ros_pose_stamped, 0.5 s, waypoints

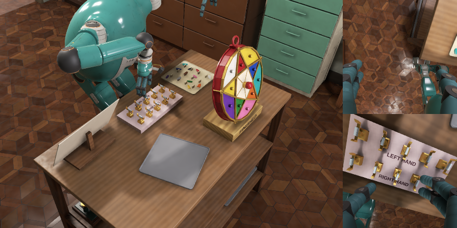R 378 -260 108, 1 -4 -100, 25 -97 4, 76, tips 0 -52 146, 12 43 144, -12 40 142. L 362 379 211, 1 0 -100, 0 -100 0, 126, tips 0 75 145, 12 -74 147, -12 -74 147. Base. Camera 1063 -1255 1090, -35 64 -68, 87 50 2
right_pose: {position: {x: 0.3778, y: -0.2601, z: 0.1083}, orientation: {x: 0.992, y: 0.124, z: 0.003, w: 0.018}}
right_gripper: {position: 0.0758}
right_thumb: {thumb_x: 0.0000, thumb_y: -0.0516, thumb_z: 0.1455}
right_index: {index_x: 0.0115, index_y: 0.0426, index_z: 0.1444}
right_middle: {middle_x: -0.0115, middle_y: 0.0401, middle_z: 0.1425}
left_pose: {position: {x: 0.3617, y: 0.3788, z: 0.2108}, orientation: {x: 1.000, y: 0.000, z: 0.004, w: 0.001}}
left_gripper: {position: 0.1261}
left_thumb: {thumb_x: 0.0000, thumb_y: 0.0751, thumb_z: 0.1454}
left_index: {index_x: 0.0115, index_y: -0.0741, index_z: 0.1465}
left_middle: {middle_x: -0.0115, middle_y: -0.0741, middle_z: 0.1465}
base: {forward: 0.0000, left: 0.0000, turn_left: 0.000}

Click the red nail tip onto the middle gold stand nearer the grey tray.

right_pose: {position: {x: 0.3925, y: -0.1881, z: 0.1045}, orientation: {x: 0.940, y: 0.341, z: 0.004, w: 0.015}}
right_gripper: {position: 0.0357}
right_thumb: {thumb_x: 0.0000, thumb_y: -0.0308, thumb_z: 0.1296}
right_index: {index_x: 0.0115, index_y: 0.0207, index_z: 0.1309}
right_middle: {middle_x: -0.0115, middle_y: 0.0171, middle_z: 0.1311}
left_pose: {position: {x: 0.3617, y: 0.3782, z: 0.2110}, orientation: {x: 1.000, y: 0.000, z: 0.000, w: 0.000}}
base: {forward: 0.0003, left: -0.0003, turn_left: 0.000}
